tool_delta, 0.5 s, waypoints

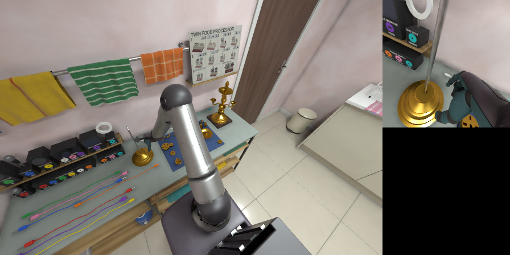R -305 739 504, -24 96 -16, -52 2 86, 45, tips 15 6 124, 15 88 125, 6 43 74, -10 40 66, -21 39 60. Base. Camera 1655, 0 74 68, 100 0 0

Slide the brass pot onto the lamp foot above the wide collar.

R288493443483501552501t500500500i500501500m500500499r500500500l500500500 B500500500
